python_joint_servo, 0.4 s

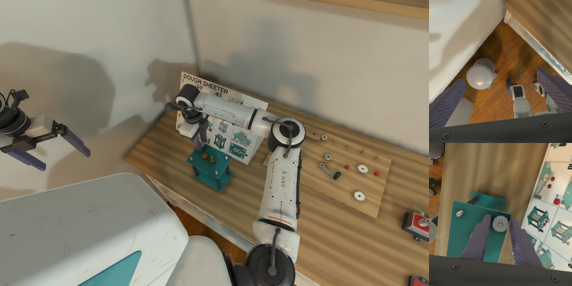R joints 96 36 -89 84 -86 95 2, 525 -201 174, 0 0 -100, 72 -70 0, 34. L joints 131 31 -114 73 123 -99 37, 509 222 348, 0 0 -100, 0 -100 0, 128. Torso joints 392. Base. Camera 44 -180 890, 54 -8 -84, -30 -95 -10
right.servo_j([1.674, 0.636, -1.547, 1.468, -1.498, 1.662, 0.038])
right.gripper.move(0.034)
left.servo_j([2.278, 0.547, -1.991, 1.276, 2.140, -1.731, 0.648])
left.gripper.move(0.128)
torso.move(0.392)
base.move(0.000, 0.000, 0.000)

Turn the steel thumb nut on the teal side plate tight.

right.servo_j([1.654, 0.637, -1.517, 1.468, -1.515, 1.677, -0.817])
